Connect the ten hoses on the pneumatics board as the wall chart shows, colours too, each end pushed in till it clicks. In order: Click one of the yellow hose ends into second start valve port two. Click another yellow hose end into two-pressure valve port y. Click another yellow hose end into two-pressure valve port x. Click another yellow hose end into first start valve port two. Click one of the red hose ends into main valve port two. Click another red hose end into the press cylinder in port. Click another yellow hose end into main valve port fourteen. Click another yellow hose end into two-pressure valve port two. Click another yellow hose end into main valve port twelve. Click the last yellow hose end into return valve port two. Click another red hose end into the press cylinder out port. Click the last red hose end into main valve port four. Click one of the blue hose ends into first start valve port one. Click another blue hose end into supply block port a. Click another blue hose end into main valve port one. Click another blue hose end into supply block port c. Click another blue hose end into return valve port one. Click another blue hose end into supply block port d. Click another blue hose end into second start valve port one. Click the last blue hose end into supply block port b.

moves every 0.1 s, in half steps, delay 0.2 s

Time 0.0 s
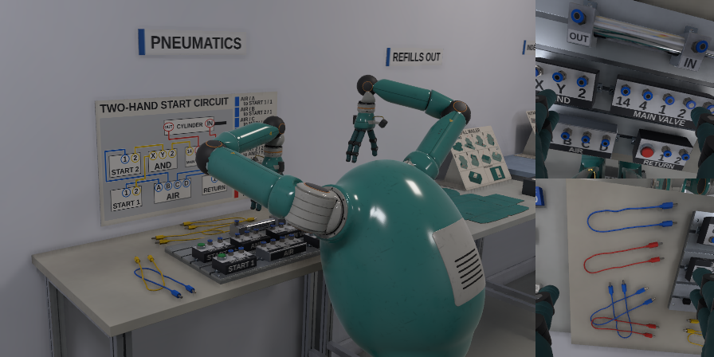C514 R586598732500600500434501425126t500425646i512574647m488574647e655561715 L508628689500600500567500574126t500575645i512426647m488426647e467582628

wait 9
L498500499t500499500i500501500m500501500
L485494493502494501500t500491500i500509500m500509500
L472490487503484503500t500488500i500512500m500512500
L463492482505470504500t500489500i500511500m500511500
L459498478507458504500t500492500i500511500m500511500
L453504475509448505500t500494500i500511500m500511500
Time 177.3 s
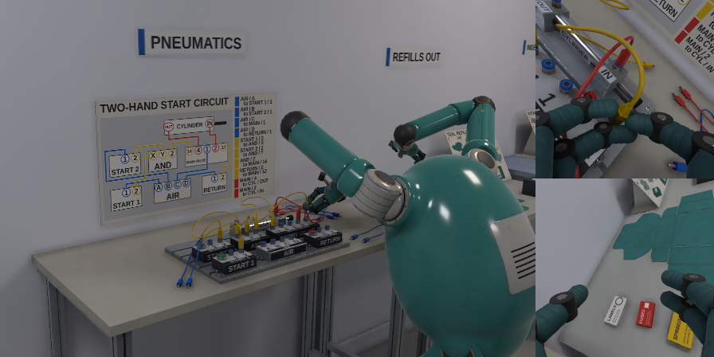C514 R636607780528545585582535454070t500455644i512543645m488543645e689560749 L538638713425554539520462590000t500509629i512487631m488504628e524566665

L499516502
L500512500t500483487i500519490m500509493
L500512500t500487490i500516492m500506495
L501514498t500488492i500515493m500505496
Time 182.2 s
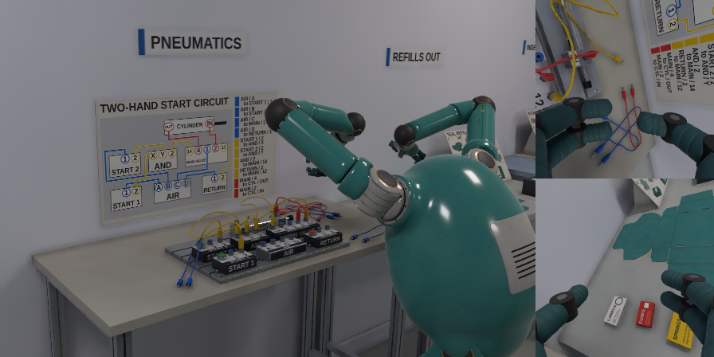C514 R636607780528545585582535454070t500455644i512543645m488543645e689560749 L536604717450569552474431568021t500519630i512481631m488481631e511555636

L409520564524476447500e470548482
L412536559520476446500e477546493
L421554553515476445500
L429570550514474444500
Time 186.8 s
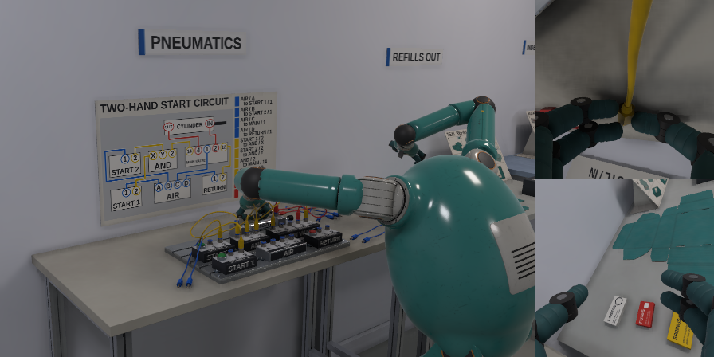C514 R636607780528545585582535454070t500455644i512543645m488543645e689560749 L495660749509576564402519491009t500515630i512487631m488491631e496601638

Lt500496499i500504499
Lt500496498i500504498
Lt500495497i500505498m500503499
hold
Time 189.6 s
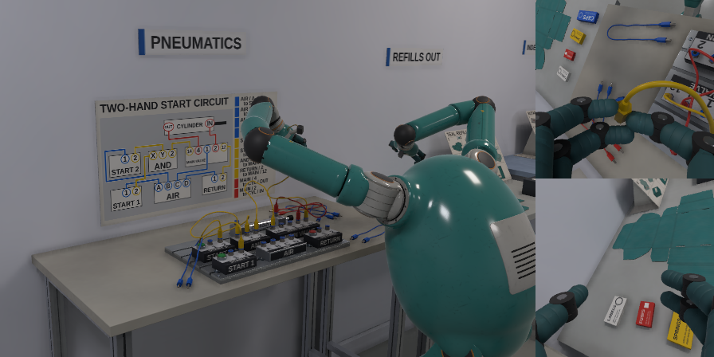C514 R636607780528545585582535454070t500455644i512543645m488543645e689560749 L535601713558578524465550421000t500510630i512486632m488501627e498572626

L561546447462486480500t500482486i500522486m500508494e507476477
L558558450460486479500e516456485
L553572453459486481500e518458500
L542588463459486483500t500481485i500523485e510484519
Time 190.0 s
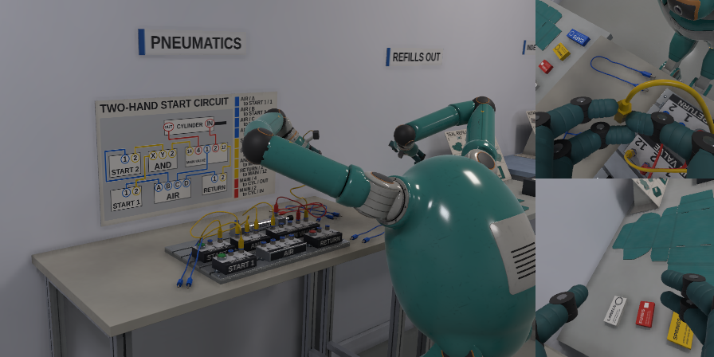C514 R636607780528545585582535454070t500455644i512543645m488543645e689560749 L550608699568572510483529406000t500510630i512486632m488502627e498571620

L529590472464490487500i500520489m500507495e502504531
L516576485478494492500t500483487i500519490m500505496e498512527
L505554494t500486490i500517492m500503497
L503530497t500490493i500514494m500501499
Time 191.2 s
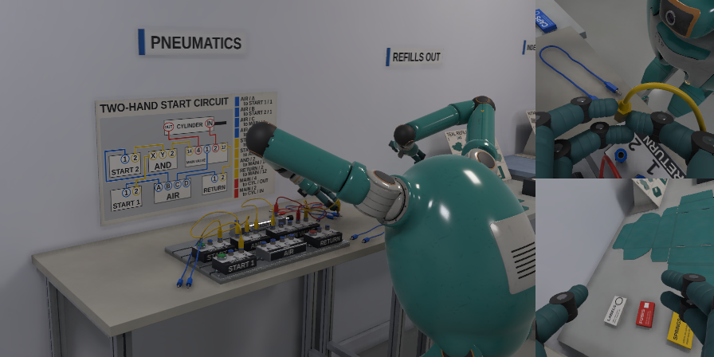C514 R636607780528545585582535454070t500455644i512543645m488543645e689560749 L560633690577563495495498400000t500509631i512486632m488501628e500568624

hold
hold
hold
L486504498493496499500
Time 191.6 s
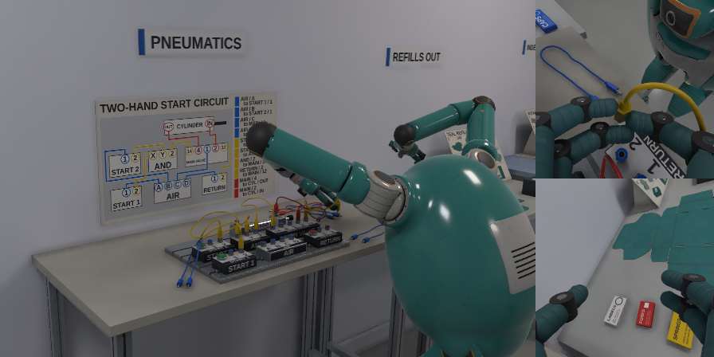C514 R636607780528545585582535454070t500455644i512543645m488543645e689560749 L560633690577563495495499400000t500509631i512486633m488501628e500568625

L474508496487490500500
L469514497489490501500
L470520498492492501500
L480522499
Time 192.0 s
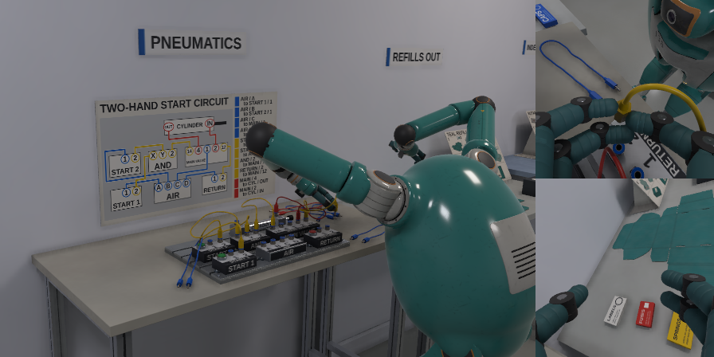C514 R636607780528545585582535454070t500455644i512543645m488543645e689560749 L558633690577563495499494400000t500509631i512486633m488501628e500569624

L488520498
L496518499
L498518499
L500516500
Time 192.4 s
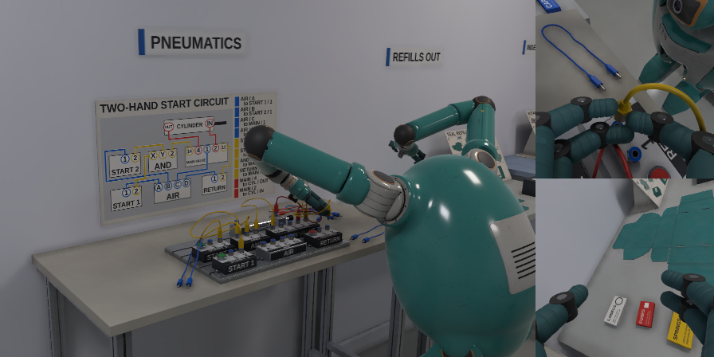C514 R636607780528545585582535454070t500455644i512543645m488543645e689560749 L553638689578563495502490401000t500509631i512486633m488501628e499571624

L500514500
L500512500
L500512500
L500512500
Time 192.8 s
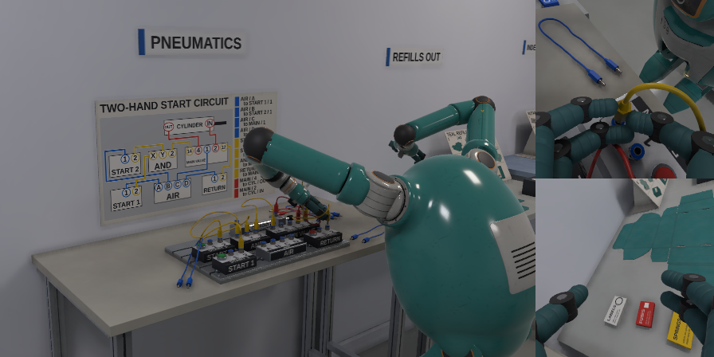C514 R636607780528545585582535454070t500455644i512543645m488543645e689560749 L553641689577563495502490401000t500509631i512486633m488501628e498572625

L500512500
L500510500t500487491i500515492m500503498
Lt500486489i500517491m500505496
Lt500484488i500519490m500506496
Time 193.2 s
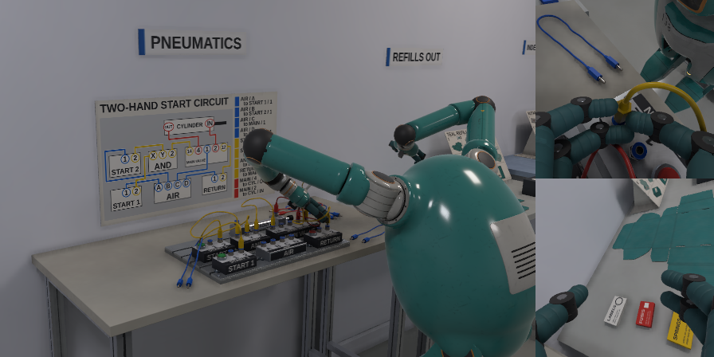C514 R636607780528545585582535454070t500455644i512543645m488543645e689560749 L553643689578563495502490400000t500509631i512486633m488501628e498573625

Lt500482486i500520489m500507495
Lt500480484i500522487m500509493
L500506500
L500510500
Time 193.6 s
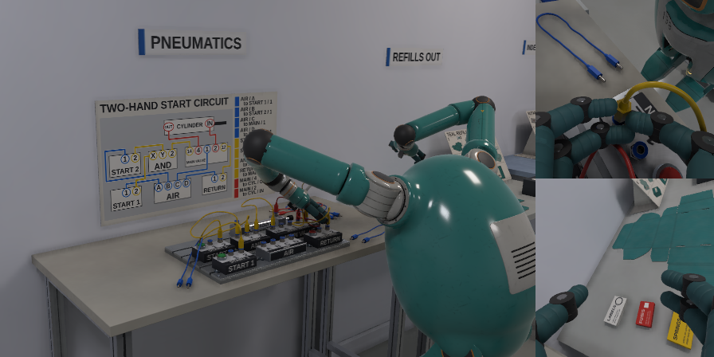C514 R636607780528545585582535454070t500455644i512543645m488543645e689560749 L553644689577563495502490401000t500509630i512486633m488502628e498573626

L500514500
L500518500
L500522500
L500526500497500500500
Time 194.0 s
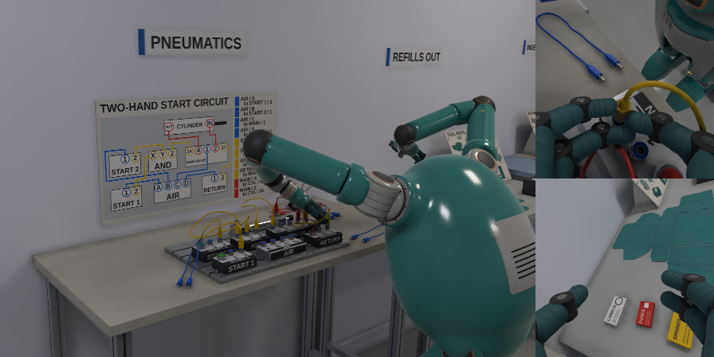C514 R636607780528545585582535454070t500455644i512543645m488543645e689560749 L553644689578563496502490400000t500509630i512486633m488502627e498574626

hold
hold
hold
L500506500i500521488
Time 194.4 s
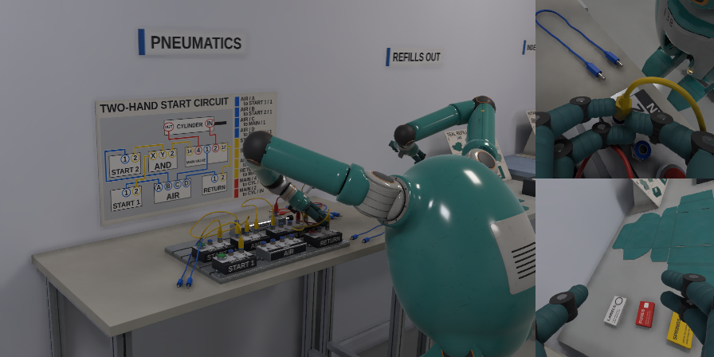C514 R636607780528545585582535454070t500455644i512543645m488543645e689560749 L553646689578563495502490401000t500509630i512486633m488503627e498575627

L500500500t500487489i500517490m500501497
Lt500500497i500505495m500489501
L501500498497500500500t500509499i500497498m500480503
L502496501489500507500t500511500i500495499m500481504e511480518
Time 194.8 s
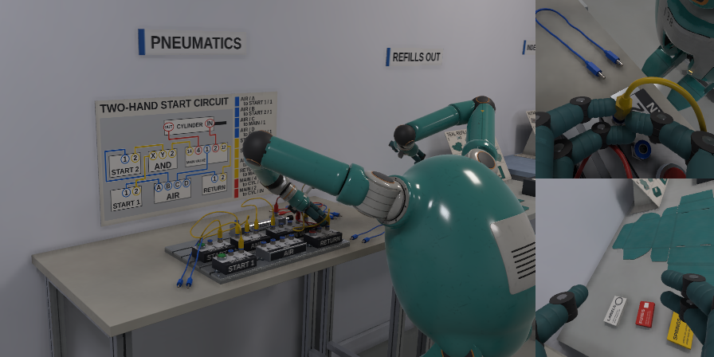C514 R636607780528545585582535454070t500455644i512543645m488543645e689560749 L553646689578563495502490401000t500509630i512486633m488502627e498575627

L503492503478500513500t500511501i500494500m500483503e530450542
L502490504474500518500t500505501i500497500m500488502e550428558
L500490503474500518500t500501500m500491501e557428559
L500494503484498513500m500495500e538458538
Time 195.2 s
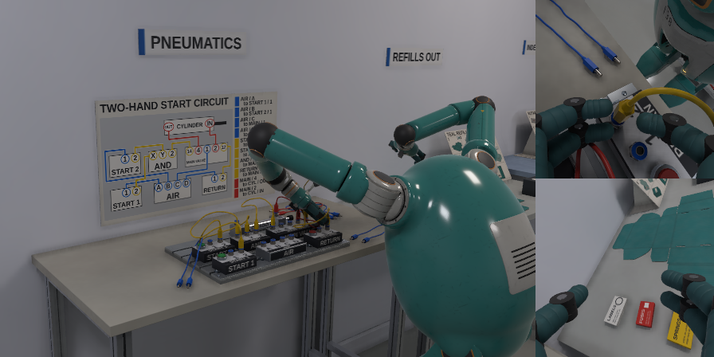C514 R636606780528545585582535454070t500455644i512543645m488543645e689560749 L553645689573567488503479402022t500520629i512481631m488481631e501570631

Li500501500m500498500
L498502499498500499500m500504499
Lt500497499i500502499m500502499
Lt500494498i500504498m500505498
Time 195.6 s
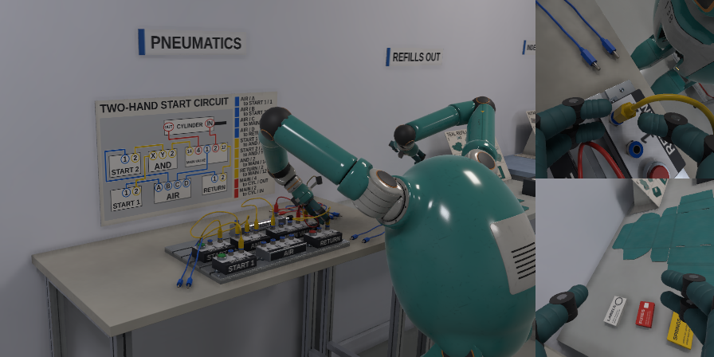C514 R636607780528545585582535454070t500455644i512543645m488543645e689560749 L553644689568571482506470405025t500520629i512481631m488475631e509560639

Lt500491496i500507497m500506497
hold
Lm500504499
Lt500500501i500501501m500500501
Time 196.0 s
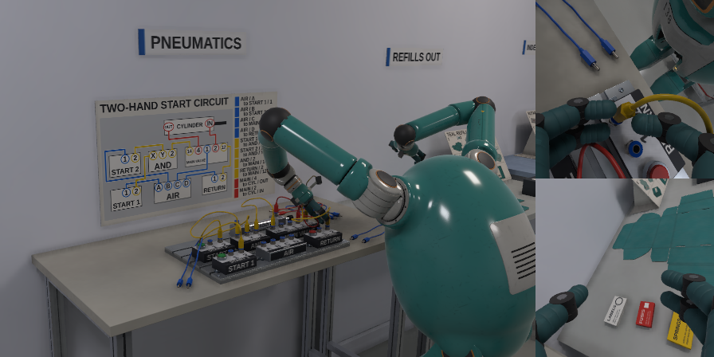C514 R636607780528545585582535454070t500455644i512543645m488543645e689560749 L553644689569570482505470405012t500513627i512486628m488481629e509560639

L500500500t500503503i500498502m500497503
hold
L500500500502490501500i500499501m500498501e504488493
L498500499502478501500e507476482
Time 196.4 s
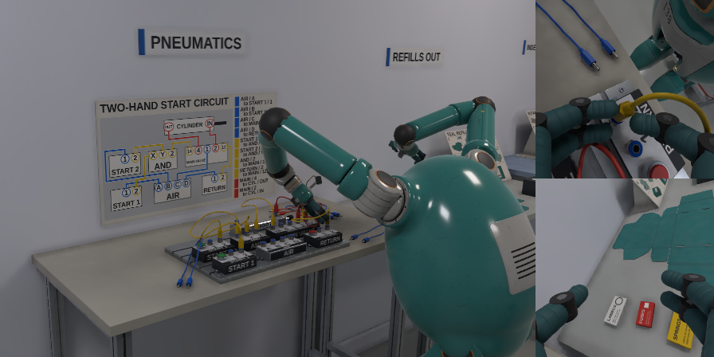C514 R636607780528545585582535454070t500455644i512543645m488543645e689560749 L553644689569570482505470405013t500514628i512486630m488481630e509560639

L500498497500474500500e508474478
L500500497500472500500e508476478
L500500500502480501500
hold
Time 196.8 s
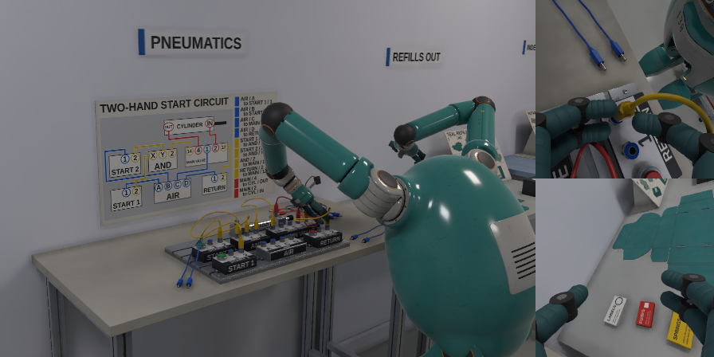C514 R636607780528545585582535454070t500455644i512543645m488543645e689560749 L553644689570571493520471407015t500515629i512485630m488480630e510557636

hold
hold
Lt500497498i500503499m500503499
Lt500490495i500508497m500508497
Lt500484490i500513493m500513494
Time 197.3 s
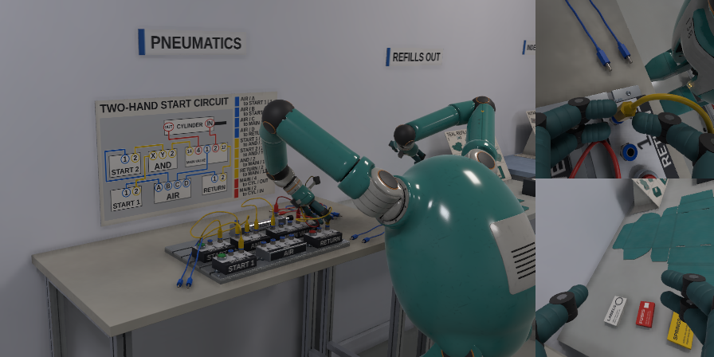C514 R636607780528545585582535454070t500455644i512543645m488543645e689560749 L553644690570571498526471408015t500515629i512485630m488480630e510555634

Lt500483489i500515492m500514493
Lt500483489i500516491
Lt500483488i500518490m500506498
Lt500483488i500519490m500503500
